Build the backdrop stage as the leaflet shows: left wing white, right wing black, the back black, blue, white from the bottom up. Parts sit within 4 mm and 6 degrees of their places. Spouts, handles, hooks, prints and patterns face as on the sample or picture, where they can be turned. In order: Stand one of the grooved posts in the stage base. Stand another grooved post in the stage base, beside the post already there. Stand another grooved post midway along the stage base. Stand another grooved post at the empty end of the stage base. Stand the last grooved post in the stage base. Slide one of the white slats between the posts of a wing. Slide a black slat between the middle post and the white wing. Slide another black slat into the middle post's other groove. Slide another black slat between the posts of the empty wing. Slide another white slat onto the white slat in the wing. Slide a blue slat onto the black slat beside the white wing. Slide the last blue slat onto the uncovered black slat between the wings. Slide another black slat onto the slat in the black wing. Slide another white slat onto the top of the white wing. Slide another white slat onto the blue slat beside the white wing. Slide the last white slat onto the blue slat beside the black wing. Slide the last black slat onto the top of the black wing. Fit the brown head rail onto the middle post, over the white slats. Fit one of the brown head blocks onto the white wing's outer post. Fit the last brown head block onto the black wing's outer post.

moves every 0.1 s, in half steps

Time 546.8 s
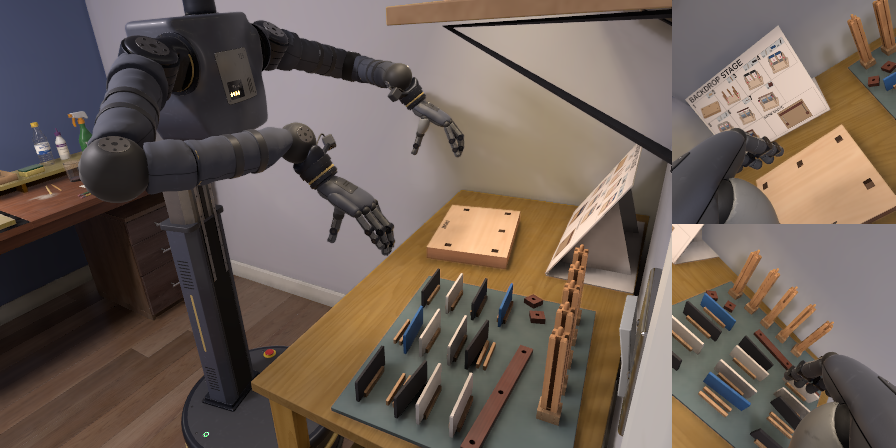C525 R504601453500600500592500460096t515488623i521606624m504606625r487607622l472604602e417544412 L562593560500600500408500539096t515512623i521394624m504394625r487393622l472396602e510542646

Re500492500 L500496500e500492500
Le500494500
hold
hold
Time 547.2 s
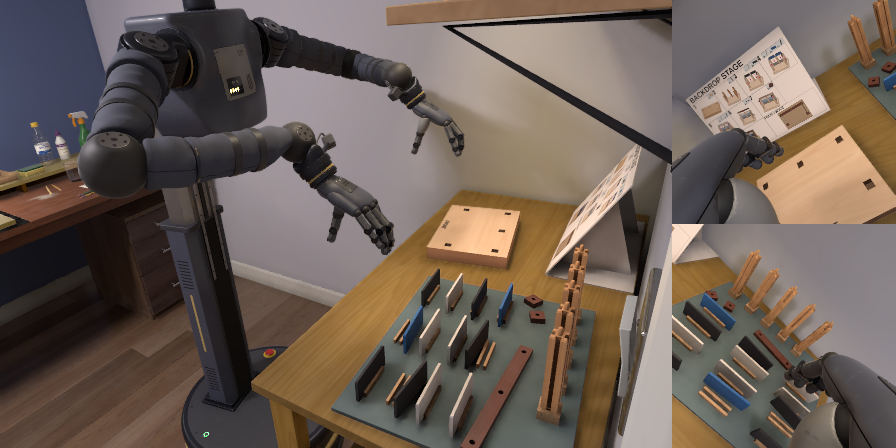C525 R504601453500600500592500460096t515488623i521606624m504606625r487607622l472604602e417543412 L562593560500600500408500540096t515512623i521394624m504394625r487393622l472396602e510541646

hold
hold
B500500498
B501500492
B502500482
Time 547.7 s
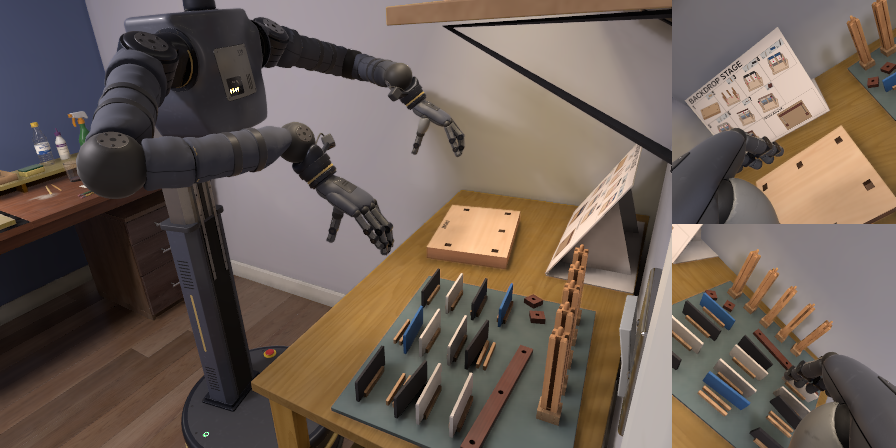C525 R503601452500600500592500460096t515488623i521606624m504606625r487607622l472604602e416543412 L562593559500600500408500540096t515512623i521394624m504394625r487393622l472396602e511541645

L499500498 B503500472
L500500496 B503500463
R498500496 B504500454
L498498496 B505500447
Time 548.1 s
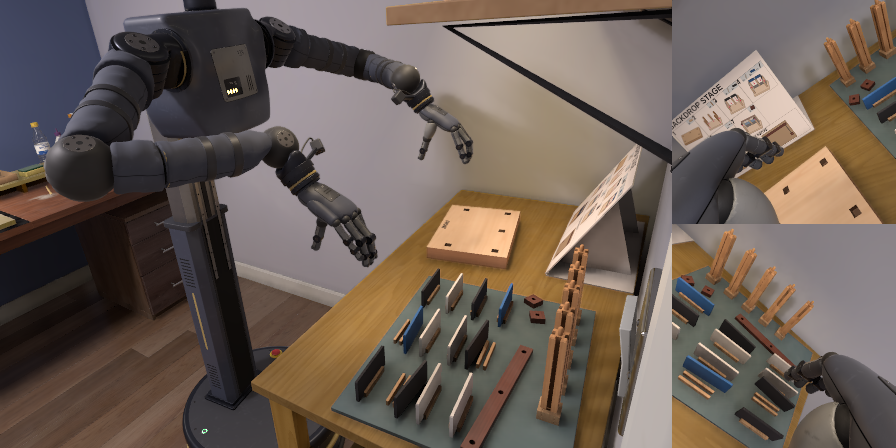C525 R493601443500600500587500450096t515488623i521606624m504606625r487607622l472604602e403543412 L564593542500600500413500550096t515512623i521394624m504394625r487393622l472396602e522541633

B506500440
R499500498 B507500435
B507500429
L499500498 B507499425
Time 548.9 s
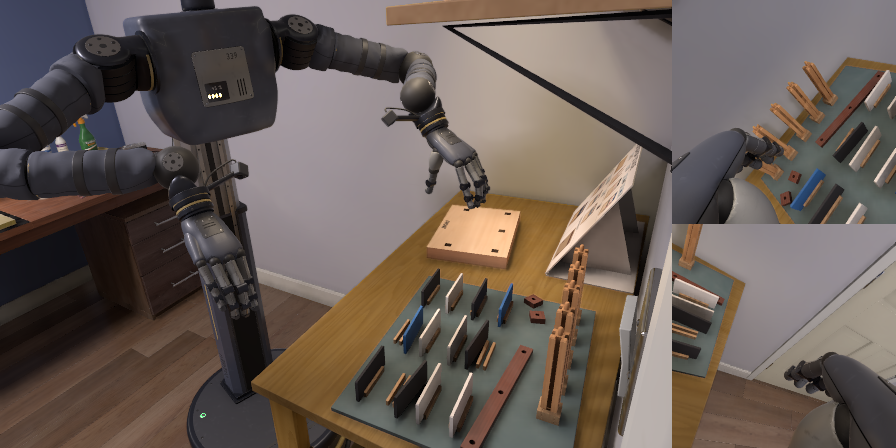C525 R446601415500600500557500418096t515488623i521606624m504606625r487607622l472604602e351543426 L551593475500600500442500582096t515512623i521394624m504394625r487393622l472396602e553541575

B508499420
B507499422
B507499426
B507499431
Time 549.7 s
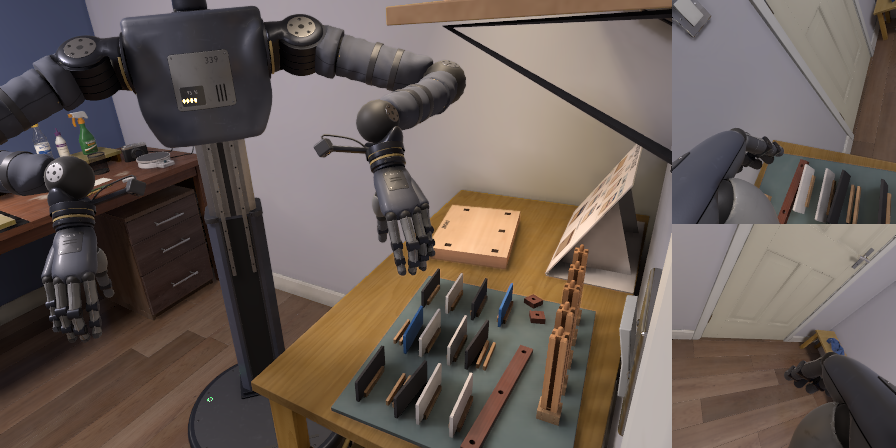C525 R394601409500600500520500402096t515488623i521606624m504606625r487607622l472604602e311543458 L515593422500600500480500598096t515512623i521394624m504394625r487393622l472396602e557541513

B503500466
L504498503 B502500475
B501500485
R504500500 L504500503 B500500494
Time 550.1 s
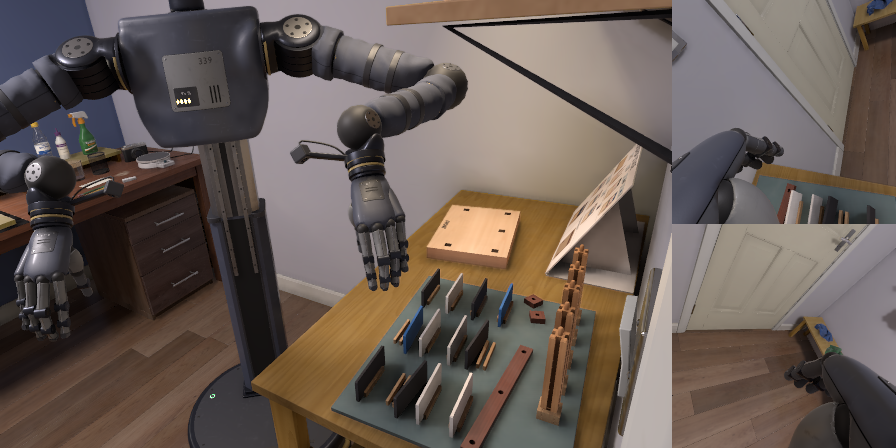C525 R384601411500600500512500401096t515488623i521606624m504606625r487607622l472604602e306543466 L506593414500600500488500599096t515512623i521394624m504394625r487393622l472396602e554541502

hold
hold
hold
hold
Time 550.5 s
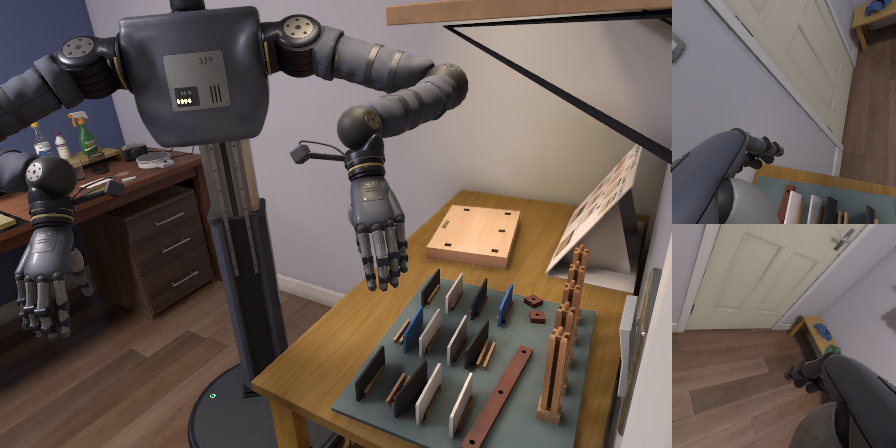C525 R384601411500600500512500401096t515488623i521606624m504606625r487607622l472604602e306543466 L506593415500600500488500599096t515512623i521394624m504394625r487393622l472396602e554541502

hold
Le495518504
Le486542507
Le483552510
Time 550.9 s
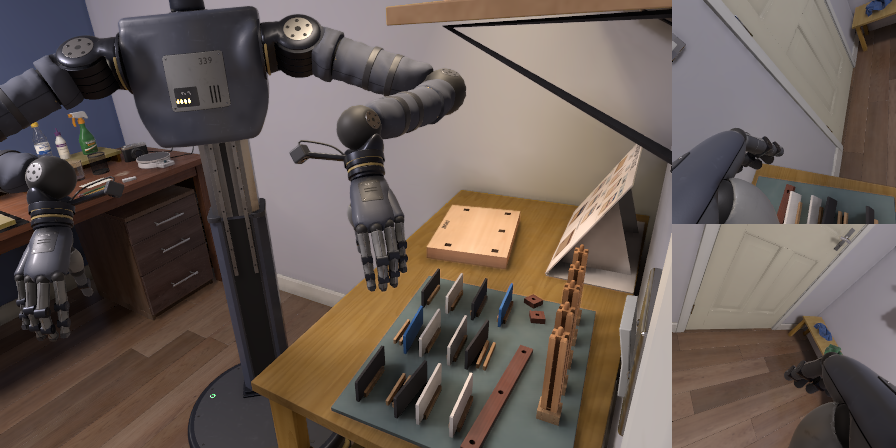C525 R384601411500600500512500401096t515488623i521606624m504606625r487607622l472604602e306543466 L506593414500600500488500599096t515512623i521394624m504394625r487393622l472396602e553545503

Le479554512
Le474558510
Le469560510
Le464562508
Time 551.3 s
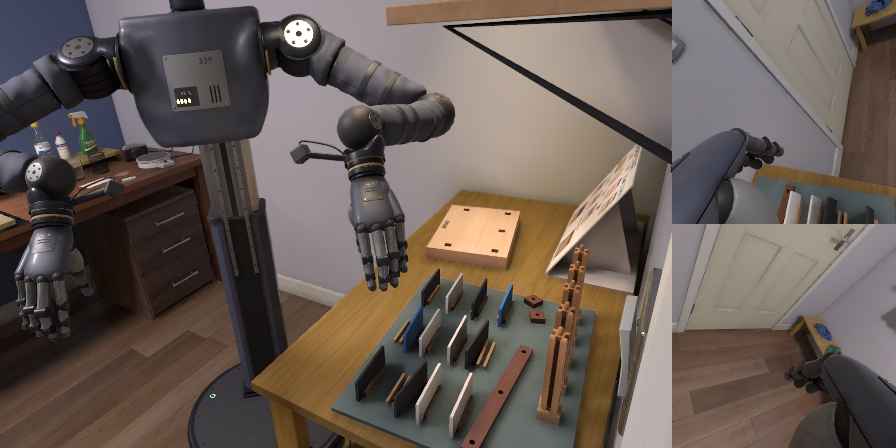C525 R384601411500600500512500401096t515488623i521606624m504606625r487607622l472604602e306543466 L506593415500600500488500599096t515512623i521394624m504394625r487393622l472396602e548558505

Le459564506
Le452566505
Le444566502
Le438562500
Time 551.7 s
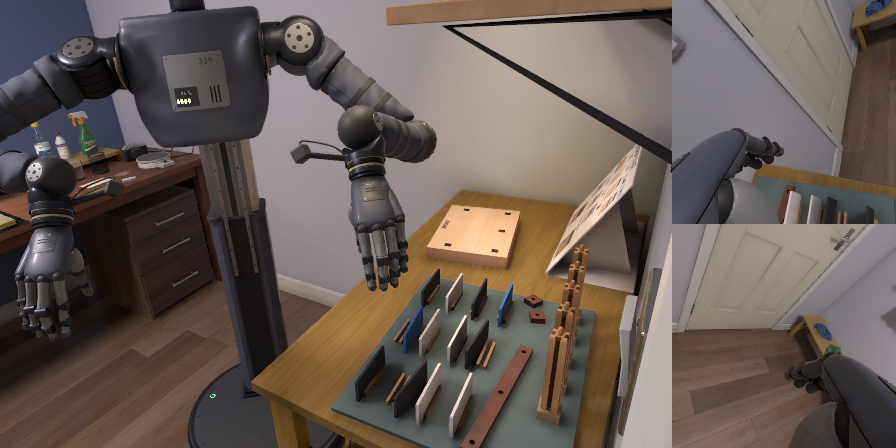C525 R384601411500600500512500401096t515488623i521606624m504606625r487607622l472604602e306543466 L506593415500600500488500599096t515512623i521394624m504394625r487393622l472396602e538572507

Le433560498
Le427556495
Le425552491
Le447532491
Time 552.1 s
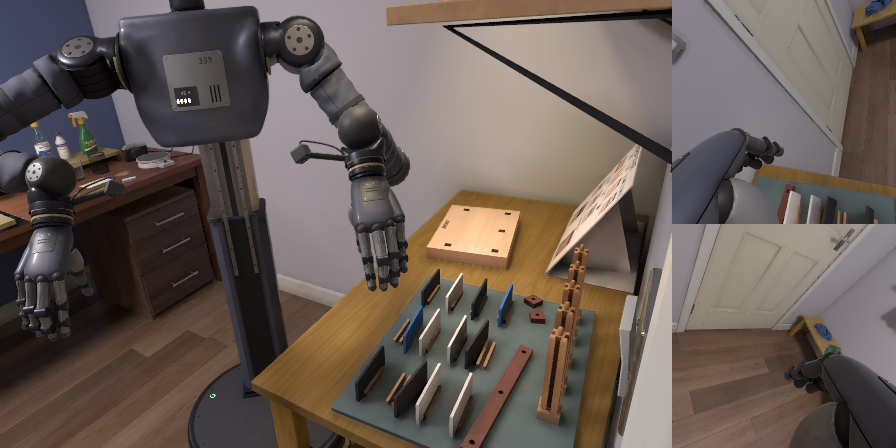C525 R384601411500600500512500401096t515488623i521606624m504606625r487607622l472604602e306543466 L506593415500600500488500599096t515512623i521394624m504394625r487393622l472396602e522584506

hold
hold
hold
Lm500501500
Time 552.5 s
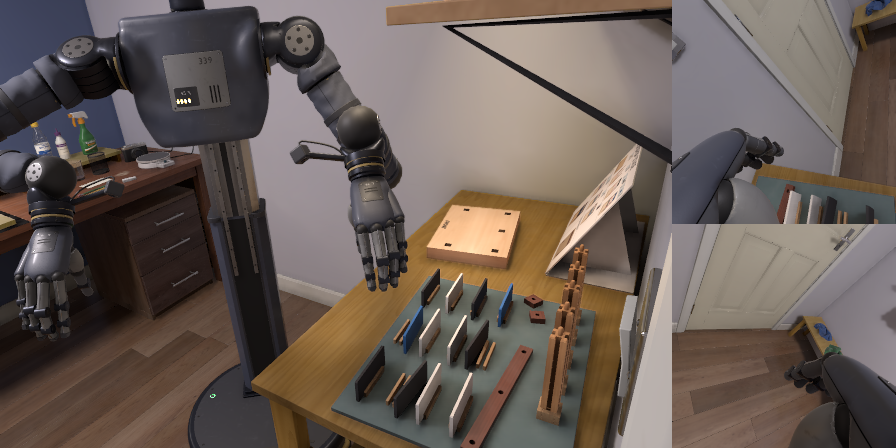C525 R384601411500600500512500401096t515488623i521606624m504606625r487607622l472604602e306543466 L506593415500600500488500599096t515512623i521394624m504394625r487393622l472396602e520585505

Li498500500m500515500r500508501l500501501
Li496500500m500547485r500538496l502520507
Li495500500m501555465r502563471l505552498
Lm502541453r502553450l507562471
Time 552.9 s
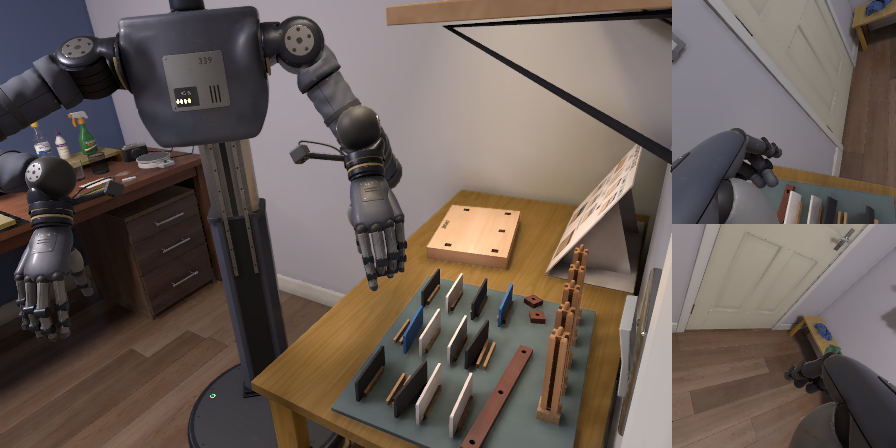C525 R384601411500600500512500401096t515488623i521606624m504606625r487607622l472604602e306543466 L506593415500600500488500599080t515512623i517394624m504439610r487434616l474420609e520585505

Li498500500m502517464r502526452l505541452
Lm501505483r501505473l502513464
Lm501502495l500501485
Ll501500498
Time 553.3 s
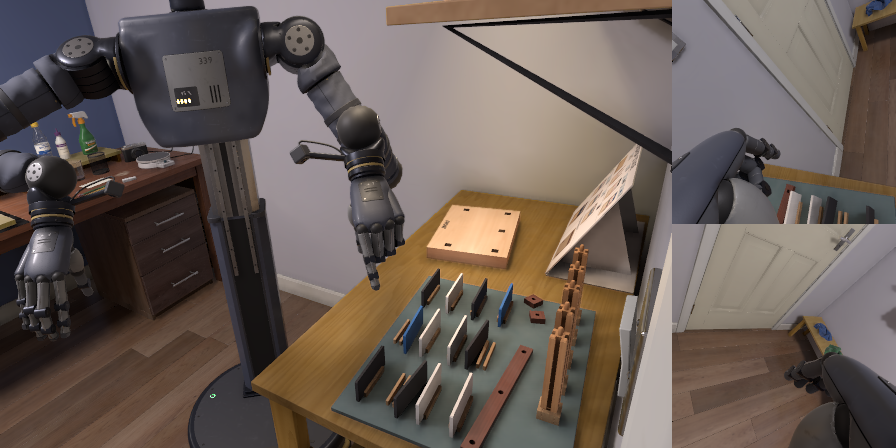C525 R384601411500600500512500401096t515488623i521606624m504606625r487607622l472604602e306543466 L506593415500600500488500599072t515512623i515395624m506456575r490460568l478462564e520585505

L508498503t500492501i500508501m500500499r500500498l501499496
L522496510t500488501i500511501
L535498514500494500500t500487501i500513501
L544504519500486500500t500487500i500513500l500500499
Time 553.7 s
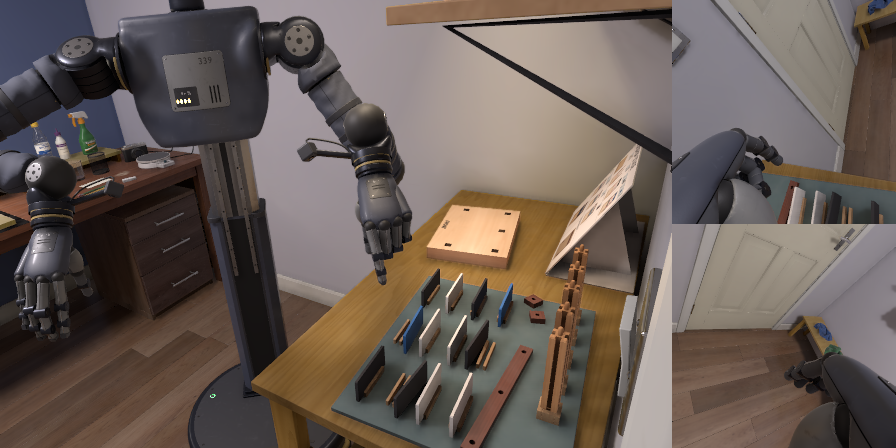C525 R384601411500600500512500401096t515488623i521606624m504606625r487607622l472604602e306543466 L510592416500600500487500599055t515501624i516406625m506456574r490460566l479461560e522585507

L560508525500480500500t500487500i500514500
L581512533500478500500t500496500i500504500
L596514539500476500500t500485499i500514499m500500498r500499498l500500498
L602516543500474500500t500499500i500502500m500500501r500499500l501500500
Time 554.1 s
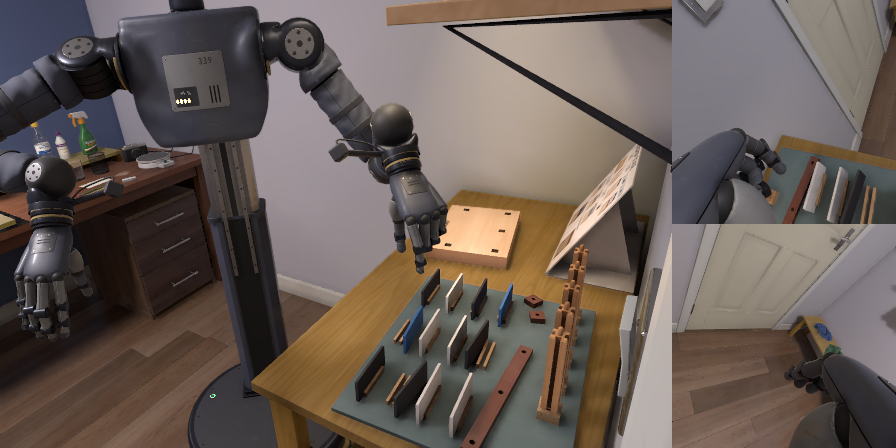C525 R384601411500600500512500401096t515488623i521606624m504606625r487607622l472604602e306543466 L527595423500600500471500596037t515490624i515418625m506456574r490460565l479461559e525584516

L604516542500474500500t501487499i501514499m500500499r500500499l500500499
L603516540500474500500t500502500i500496500m500500501r500500501l500500501
L604516542501474497500r500500501
L602516543501474497500
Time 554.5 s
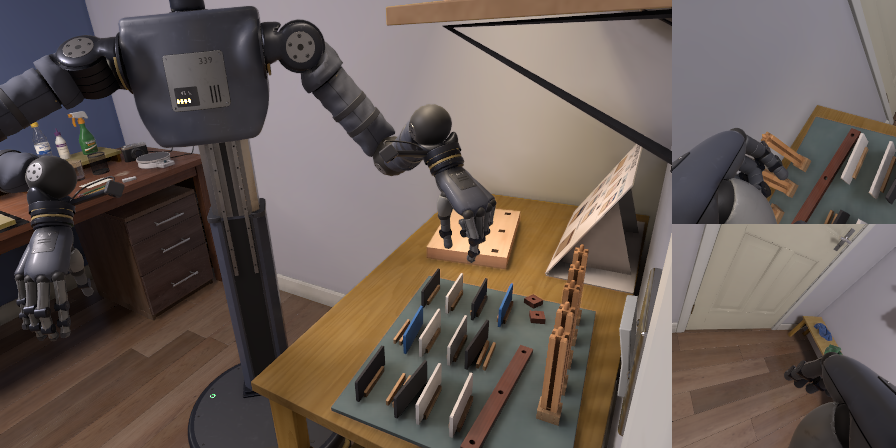C525 R384601411500600500512500401096t515488623i521606624m504606625r487607622l472604602e306543466 L549598432500600500453500588030t515484624i516422625m506456574r490460565l478461559e529583526

L602516543502474499500
L602516543500476500500
L602516543499476498500
L602516543501474497500
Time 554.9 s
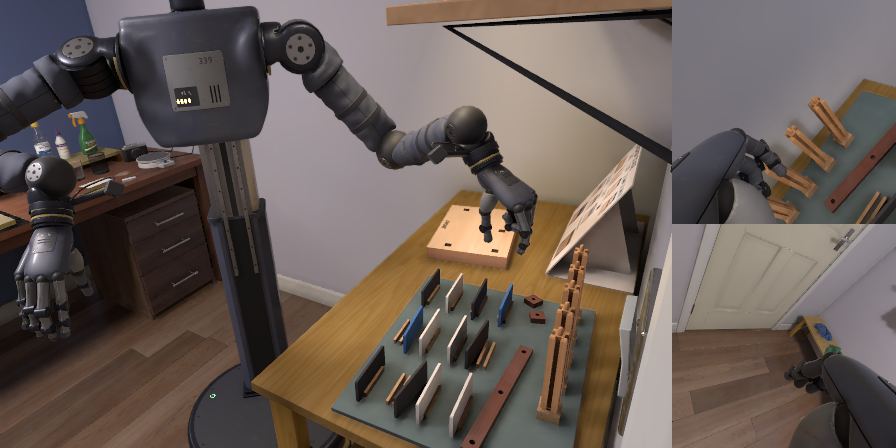C525 R384601411500600500512500401096t515488623i521606624m504606625r487607622l472604602e306543466 L572602441500600500437500578033t515486624i515420625m506456574r490460566l478461560e531581531

L602514543502474499500
L603514545500474500500
L600516544499474498500
L599514542499474498500
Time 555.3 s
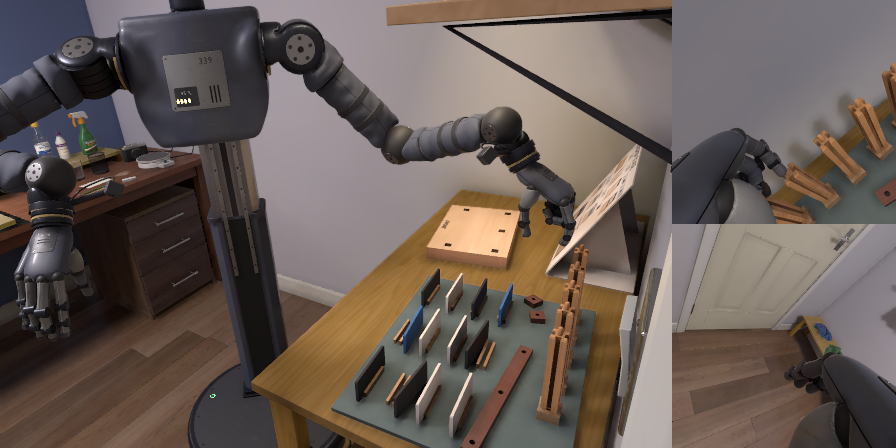C525 R384601411500600500512500401096t515488623i521606624m504606625r487607622l472604602e306543466 L594605451500600500423500564033t515486624i515420625m506456574r490460566l478461560e534578532

L584514538499476498500
L564514528501480497500
L544518519502488499500
L530526512
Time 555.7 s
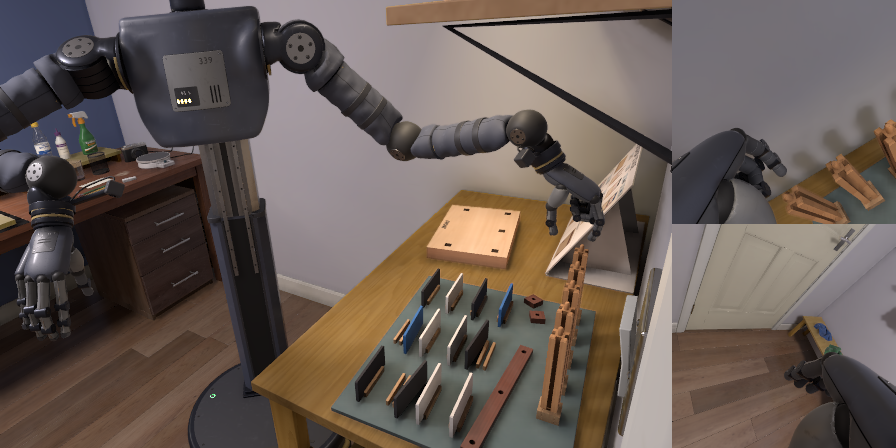C525 R384601411500600500512500401096t515488623i521606624m504606625r487607622l472604602e306543466 L609609457500600500415500552033t515486624i515420625m506456574r490460566l478461560e537576530

L517522508499498498500
L508510503
hold
hold
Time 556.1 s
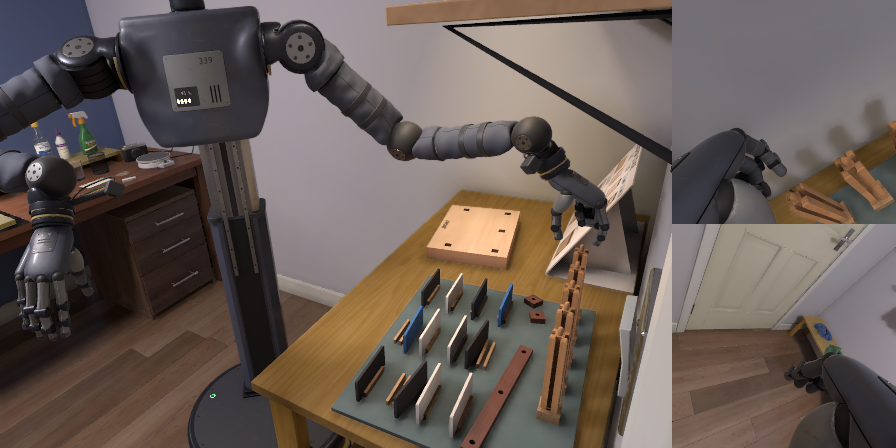C525 R384601411500600500512500401096t515488623i521606624m504606625r487607622l472604602e306543466 L612612458500600500414500552033t515486624i515420625m506456574r490460566l478461560e537576529

L497500499
hold
hold
hold
L497500499
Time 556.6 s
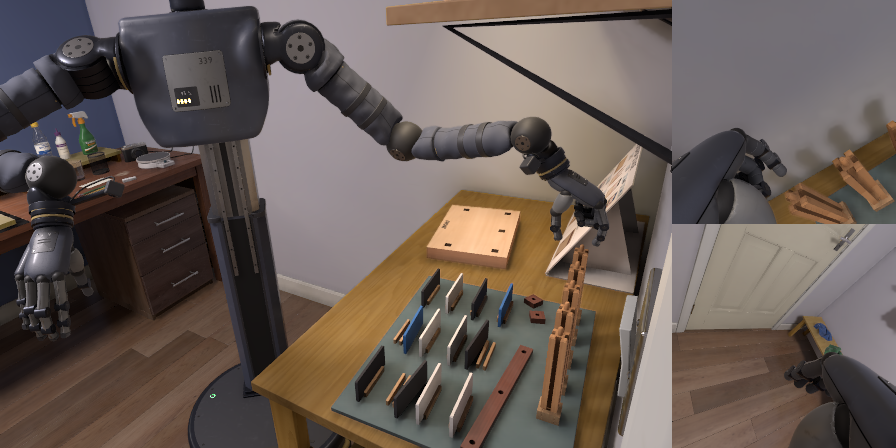C525 R384601411500600500512500401096t515488623i521606624m504606625r487607622l472604602e306543466 L611612458501600500414501552033t515486624i515420625m506456574r490460566l478461560e537576530

hold
hold
hold
L507498501
L514498502501500502500
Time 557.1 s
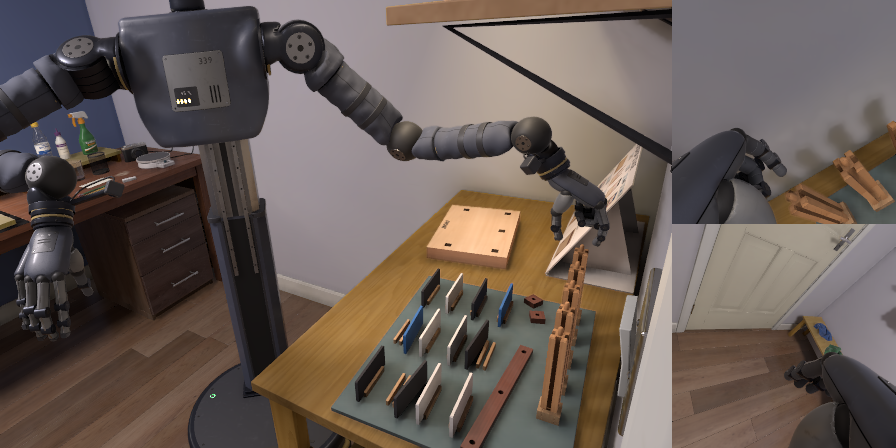C525 R384601411500600500512500401096t515488623i521606624m504606625r487607622l472604602e306543466 L612612458500600500414500552033t515486624i515420625m506456574r490460566l478461560e537576529

L516502501
L513504500
L507504501
hold
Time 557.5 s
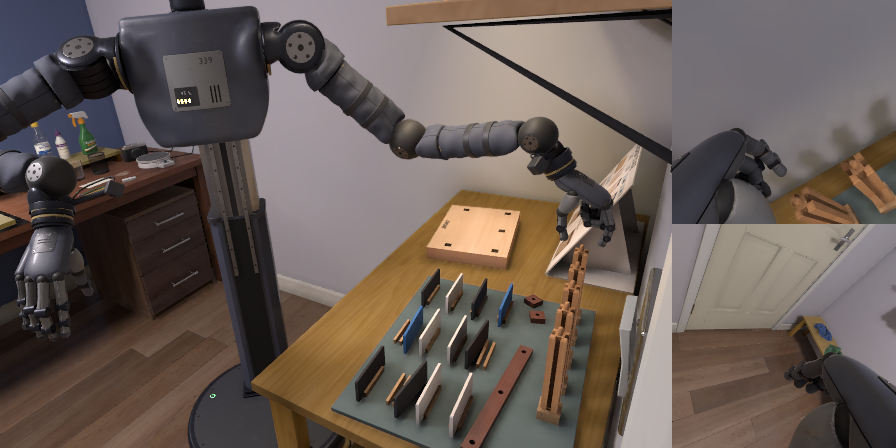C525 R384601411500600500512500401096t515488623i521606624m504606625r487607622l472604602e306543466 L614612458500600500414500552033t515486624i515420625m506456574r490460566l478461560e538574528

hold
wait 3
L503498501
hold
L500498500
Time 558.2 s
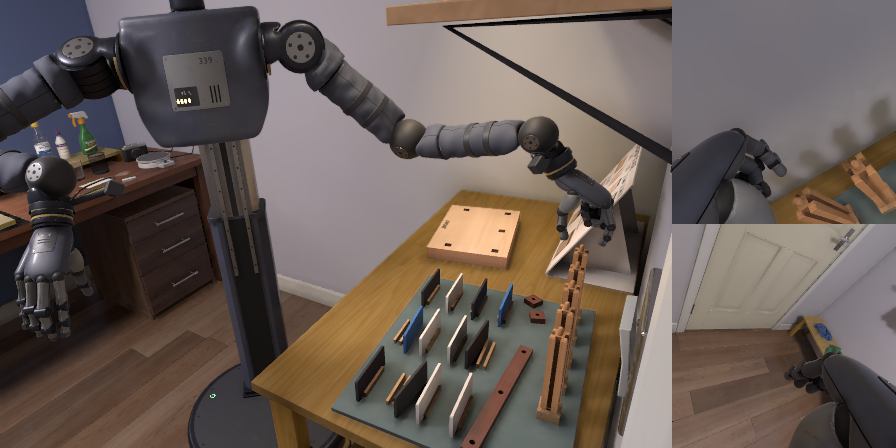C525 R384601411500600500512500401096t515488623i521606624m504606625r487607622l472604602e306543466 L614612458500600500414500552033t515486624i515420625m506456574r490460566l478461560e539574528

hold
hold
L498518501t500494500i500505500
L498534501500498500500
L498548501
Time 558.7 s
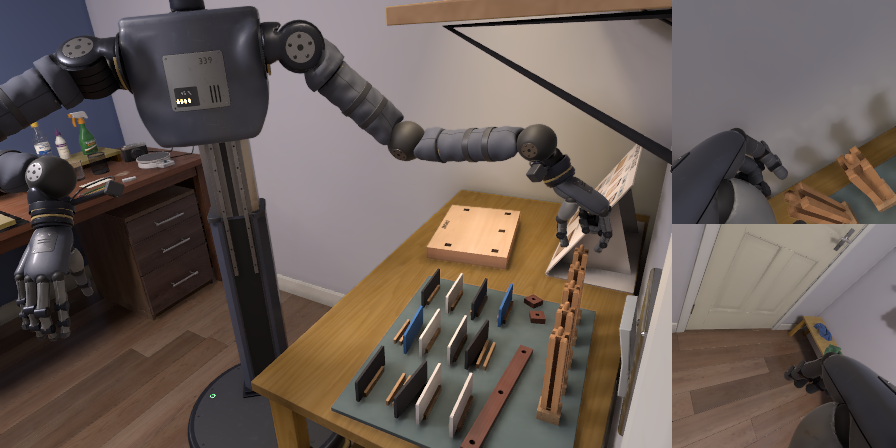C525 R384601411500600500512500401096t515488623i521606624m504606625r487607622l472604602e306543466 L614617458500600500414500551027t515482624i515424625m506456574r490460566l478461560e538575528

L499550498t500496500i500504500
L499544498t500497500i500504500
L500530500t500497500
L501514502t500497500i500503500
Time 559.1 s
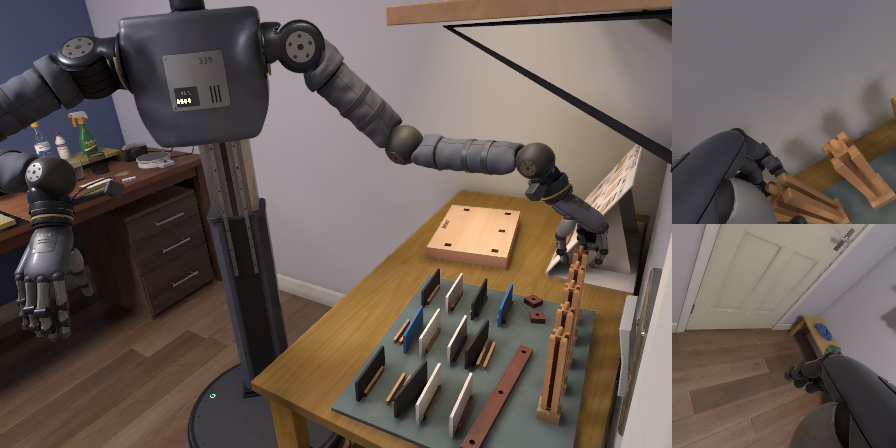C525 R384601411500600500512500401096t515488623i521606624m504606625r487607622l472604602e306543466 L614625458500600500414500551021t515478624i516428625m506456574r490460566l478461560e536577526

Lt500497500i500503500
Lt500496500
Li499503500
Lt499496500i499503500
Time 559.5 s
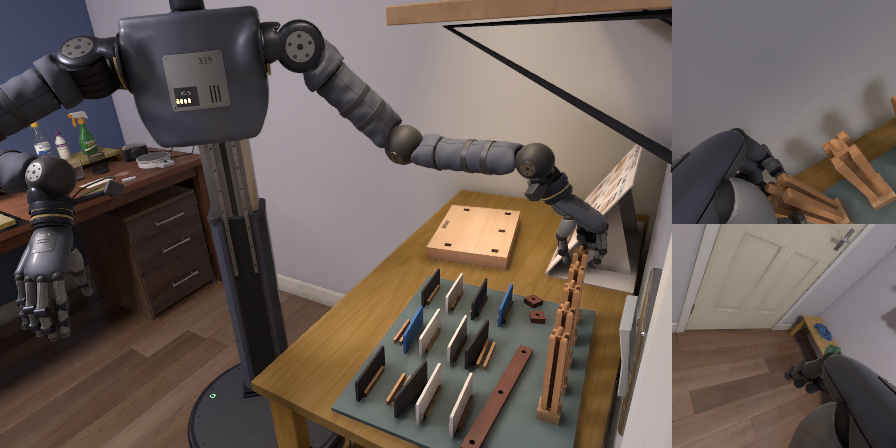C525 R384601411500600500512500401096t515488623i521606624m504606625r487607622l472604602e306543466 L614625458500600500414500551016t516474624i515431625m506456574r490460566l478461560e536577526

Lt500496500i500503500
Lt500496500i500504500
Lt500496500i500504500
Lt500501500i500504500
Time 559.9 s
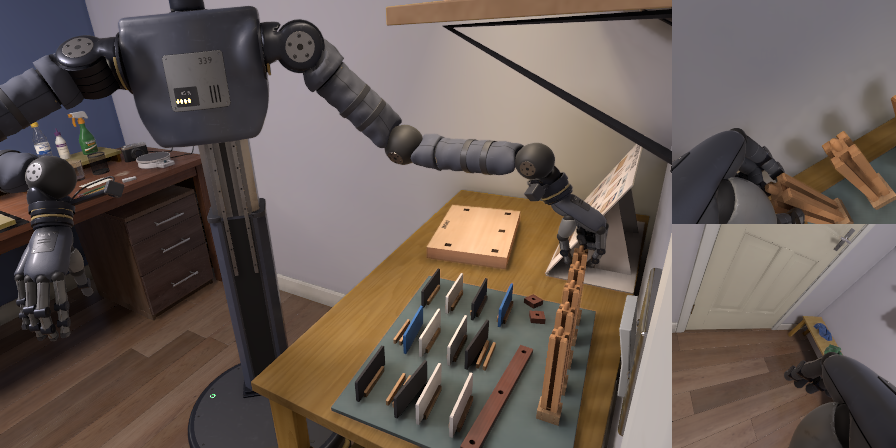C525 R384601411500600500512500401096t515488623i521606624m504606625r487607622l472604602e306543466 L614625458500600500414500551011t515471624i515434625m506456574r490460566l478461560e536577526

Lt500497499i500503499
Lt501489497i502509497m500500498r500500498l501500498
L498500501t502482495i503516495m500500497r500500497
L498484501t502481494i503517494m500500497l501500497
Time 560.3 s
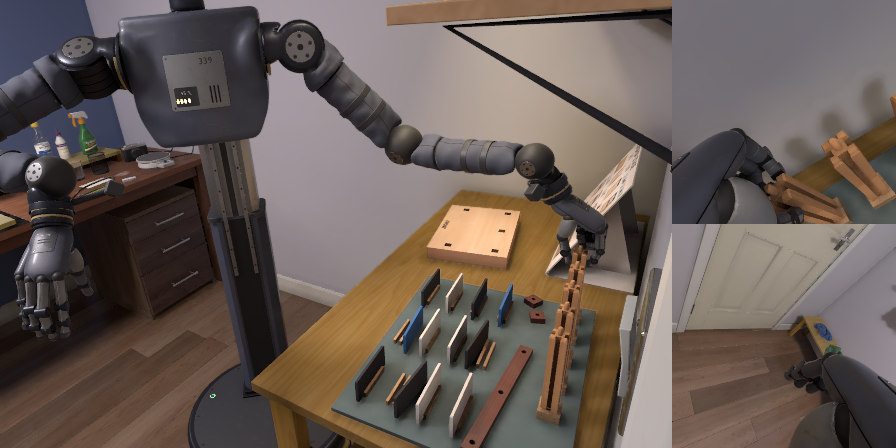C525 R384601411500600500512500401096t515488623i521606624m504606625r487607622l472604602e306543466 L614625458500600500414500551008t516469624i516436625m506456571r490460564l479461558e536577526

L501464502t501485495i502514496m500500497r500500497
L502444510t500491498i500508498m500500497r500500497l501500497
L502436523t500493498i500507498m500500497
L502448552t501491497i501510497m500500497r500500497l500500498
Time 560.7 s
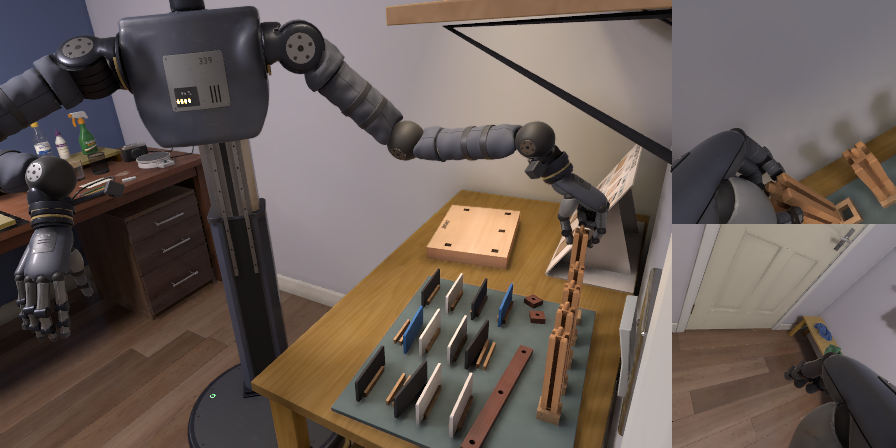C525 R384601411500600500512500401096t515488623i521606624m504606625r487607622l472604602e306543466 L614613462500600500414500551008t515469624i516436625m506456568r490460561l479461555e537575530

L503466582500498500500t501488497i501512497m500500497l500500498
L505482599t502486496i502513496m500500497r500499497l500500498
L506492603500498500500t502484495i502515495m500500497l500499498
L505498606t502482494i503517494m500499498
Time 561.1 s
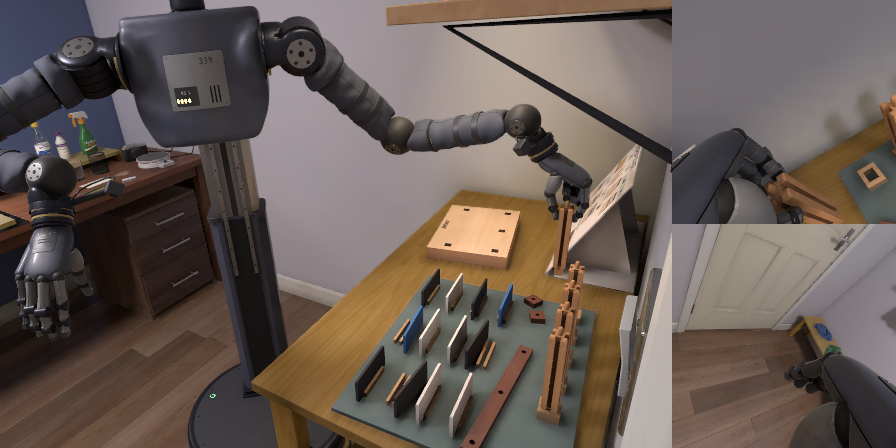C525 R384601411500600500512500401096t515488623i521606624m504606625r487607622l472604602e306543466 L616610483500600500413500550008t515469624i516436625m507456564r490459558l479460552e534576544

L505498606500498500500r499499499l500499499
L504498604m500499499l500499499
L507498605503498501500r500499499
L507500605503496501500
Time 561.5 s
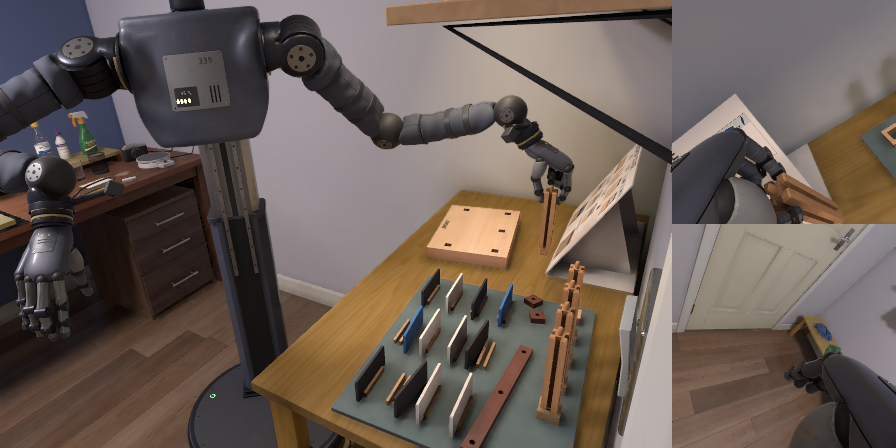C525 R384601411500600500512500401096t515488623i521606624m504606625r487607622l472604602e306543466 L617610506500600500412500548008t515469624i516436625m506455563r490458557l478459551e529575557

L505500606
L504500604500498500500r500499499l500499499
L504498604500498500500
L505498606
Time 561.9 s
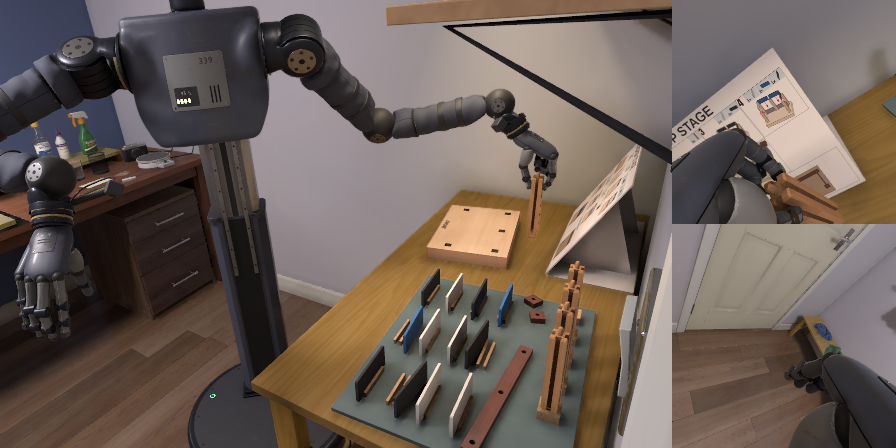C525 R384601411500600500512500401096t515488623i521606624m504606625r487607622l472604602e306543466 L618610529500600500412500547008t515469624i516436625m506455563r490457556l478458551e524574566

L505498606500498500500
L505500606
L506500603502498499500
L506500603502496499500
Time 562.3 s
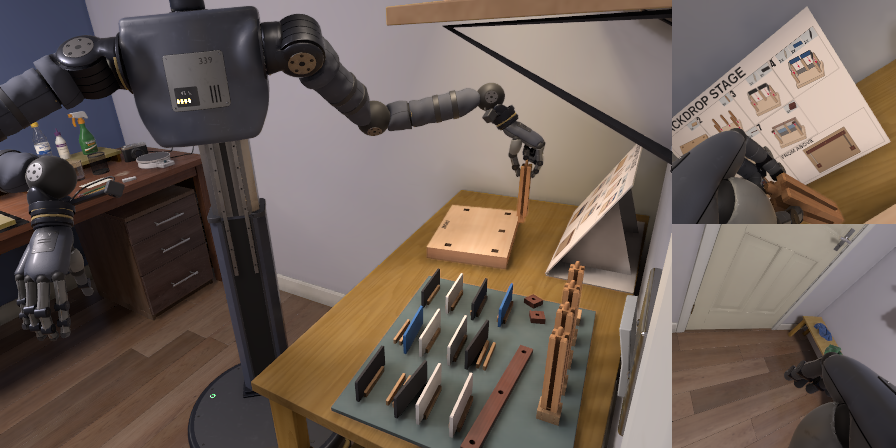C525 R384601411500600500512500401096t515488623i521606624m504606625r487607622l472604602e306543466 L619609552500600500411500545008t515469624i516436625m506455563r490457556l478458551e521570574

L504500604
L505500606
L506500603500498500500
L505506595t503483494
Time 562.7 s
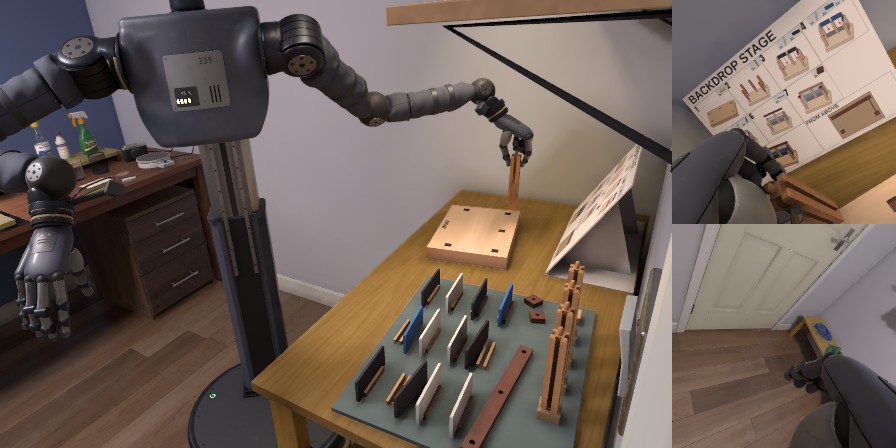C525 R384601411500600500512500401096t515488623i521606624m504606625r487607622l472604602e306543466 L621610575500600500410500544008t515469624i516436625m506455563r490457556l478458551e522565579

L504514580502498499500
L503524549503498501500
L500526520
L500518504
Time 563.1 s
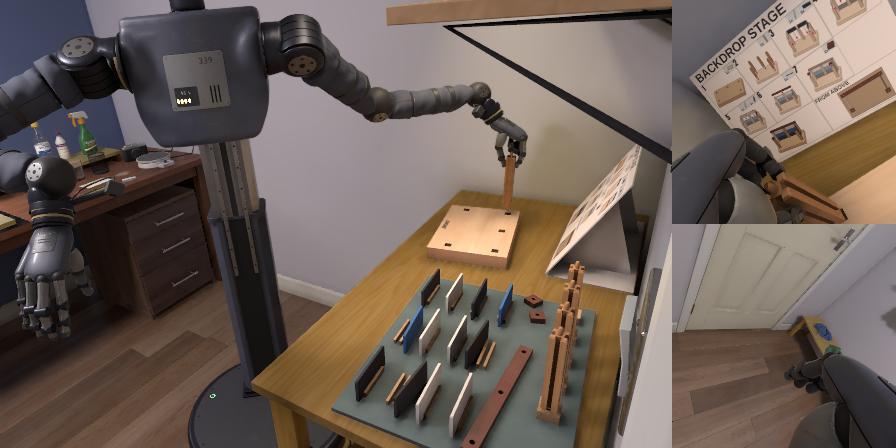C525 R384601411500600500512500401096t515488623i521606624m504606625r487607622l472604602e306543466 L621615584499600501410499543008t516468624i516436625m506455563r490457556l478458551e524562579

hold
hold
hold
L501502502496500497500
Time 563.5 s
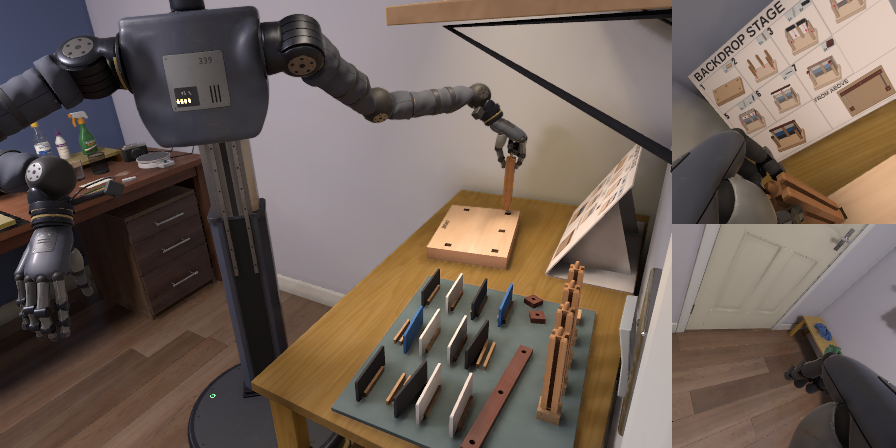C525 R384601411500600500512500401096t515488623i521606624m504606625r487607622l472604602e306543466 L621615584500600501410500543008t516468624i516436625m506455563r490457556l478458551e524562579

L503506501496500495500
L503510501496500497500
L500512500
L500512500
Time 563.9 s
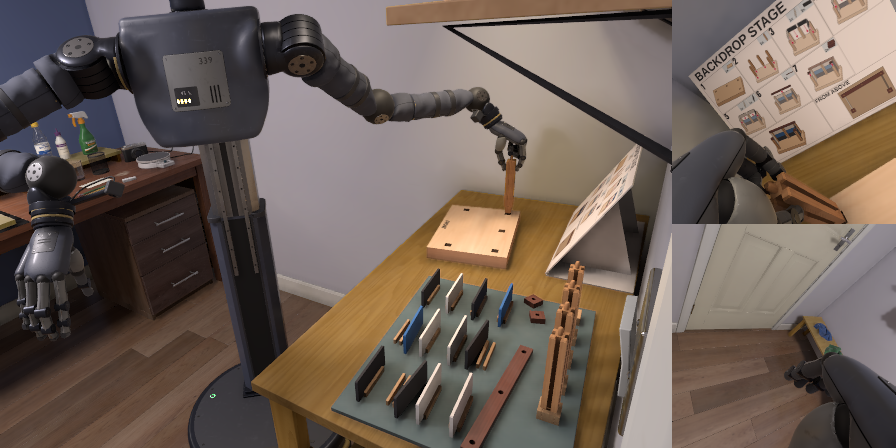C525 R384601411500600500512500401096t515488623i521606624m504606625r487607622l472604602e306543466 L622617584502600498410502543008t516468624i516436625m506455563r490457556l478458551e525563578

L500514500
hold
hold
hold
hold
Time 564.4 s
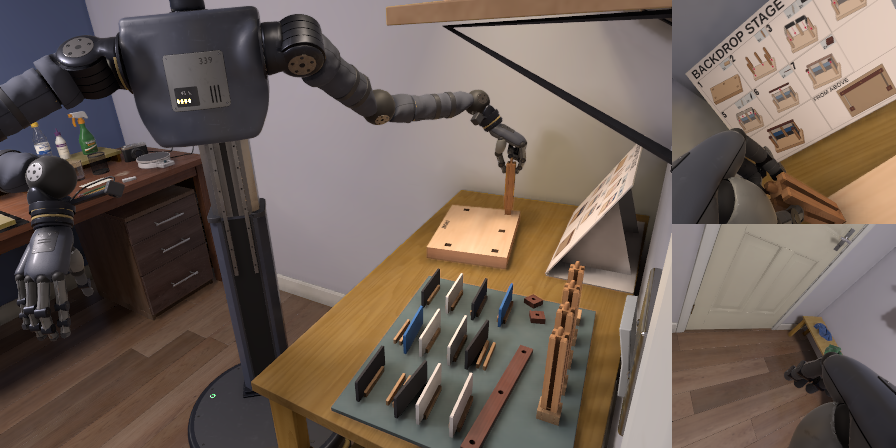C525 R384601411500600500512500401096t515488623i521606624m504606625r487607622l472604602e306543466 L622619584501600498410502543008t516468624i516436625m506455563r490457556l478458551e525563577

L498512501
L498524501
L498532501
L498540501
